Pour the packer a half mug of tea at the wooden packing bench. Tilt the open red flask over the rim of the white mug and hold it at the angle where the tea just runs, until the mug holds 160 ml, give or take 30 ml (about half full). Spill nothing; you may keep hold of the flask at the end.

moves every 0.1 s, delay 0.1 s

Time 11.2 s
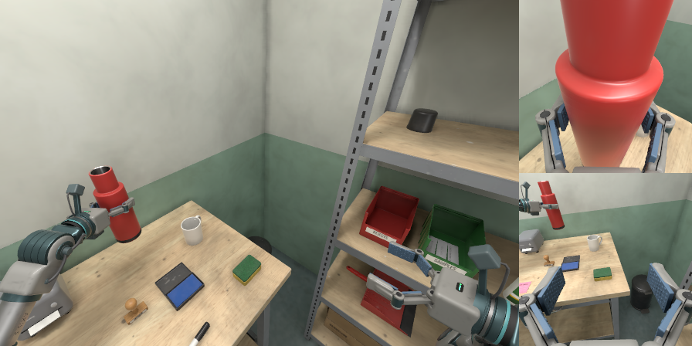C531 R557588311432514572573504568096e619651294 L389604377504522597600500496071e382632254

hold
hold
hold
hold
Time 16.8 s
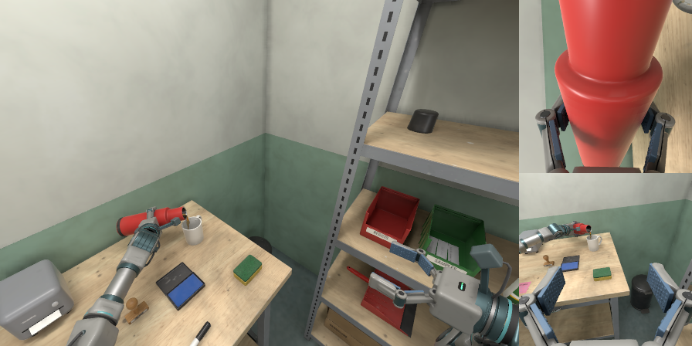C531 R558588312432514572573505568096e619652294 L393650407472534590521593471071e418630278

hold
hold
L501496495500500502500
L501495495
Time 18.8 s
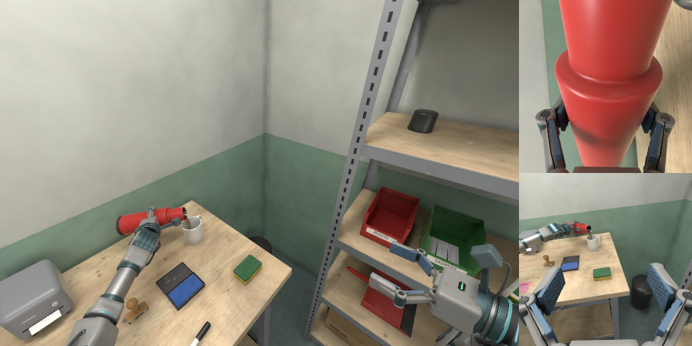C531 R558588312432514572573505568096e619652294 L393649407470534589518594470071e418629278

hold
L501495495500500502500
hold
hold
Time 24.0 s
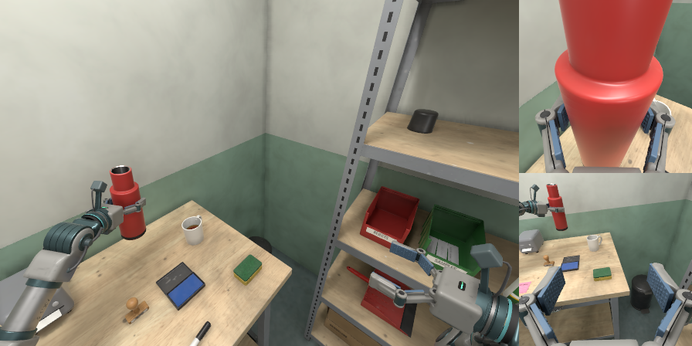C531 R559588312432513572573505568096e619653295 L392607383503525597599511494071e387629260

L496489483502499492500e493504492
L498493490
hold
hold
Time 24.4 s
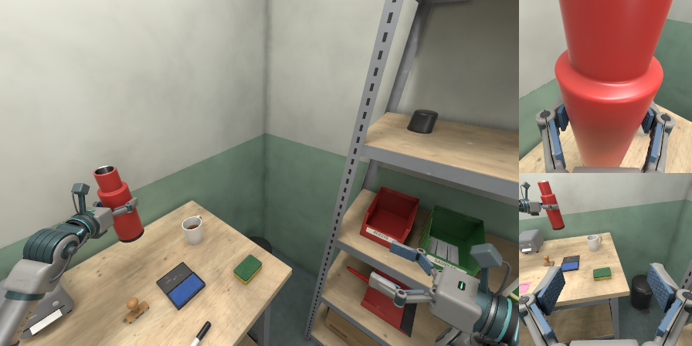C531 R559588312432513572573505568096e619653295 L391604377504523597600501495071e383631255

hold
L500497498500500499500
hold
hold
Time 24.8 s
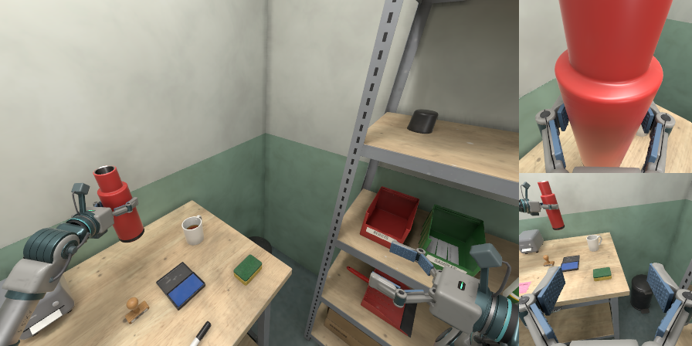C531 R559588312432514572573505568096e619653295 L391604378504523597600501495071e383631255

hold
hold
hold
hold
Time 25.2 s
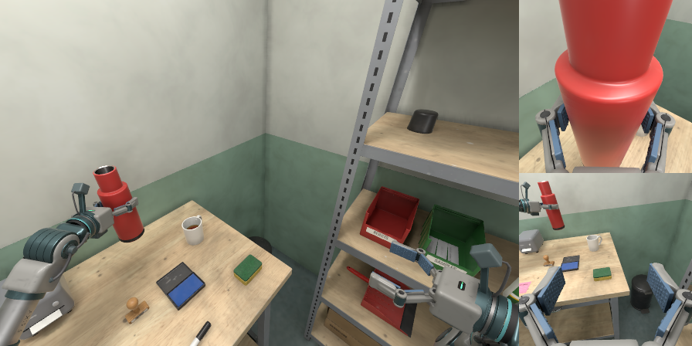C531 R559588312432514572573505568096e619653295 L391604378504523597600501495071e383631255

hold
hold
hold
hold
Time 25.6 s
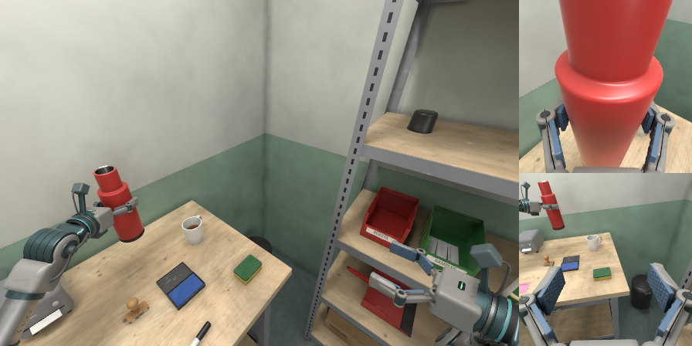C531 R559588312432514572573505568096e619653295 L391604378504523597600501495071e383631255

hold
hold
hold
hold
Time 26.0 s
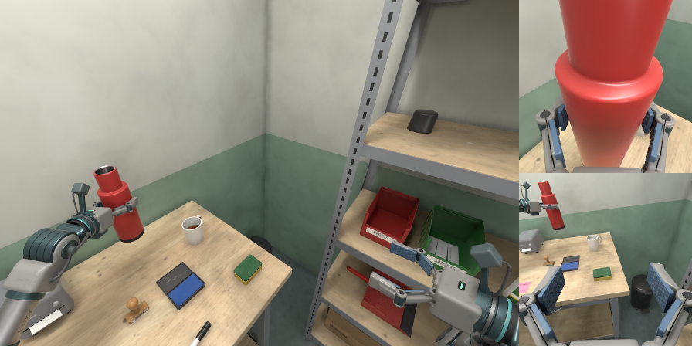C531 R559588312432514572573505568096e619653295 L391604378504523597600501495071e383631255

hold
hold
hold
hold
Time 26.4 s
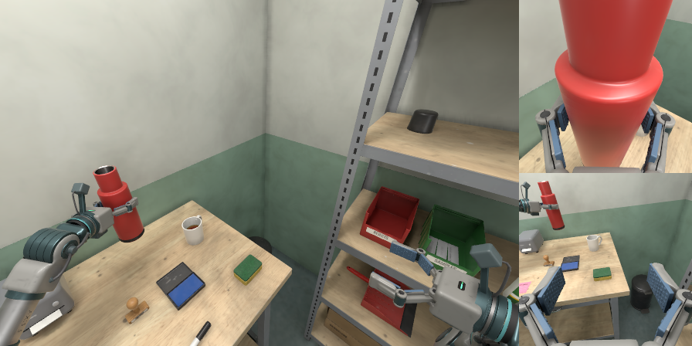C531 R559588312432514572573505568096e619653295 L391604378504523597600501495071e383631255

hold
hold
hold
hold
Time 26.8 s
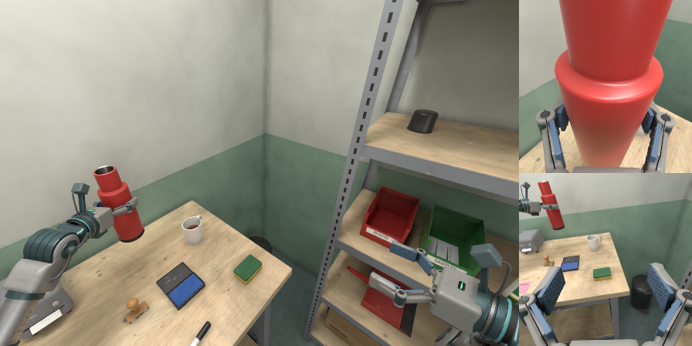C531 R559588312432514572573505568096e619653295 L391604378504523597600501495071e383631255

hold
hold
hold
hold
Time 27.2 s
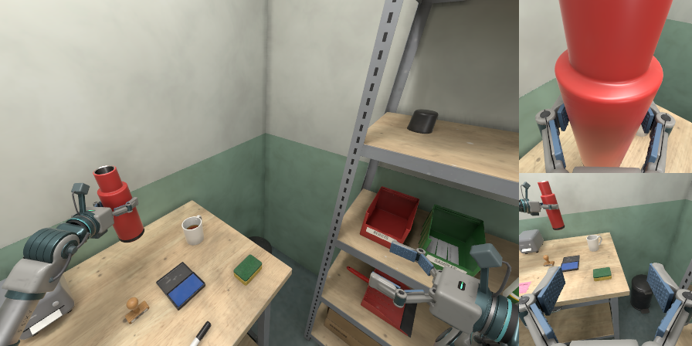C531 R559588312432514572573505568096e619653295 L391604378504523597600501495071e383631255

done
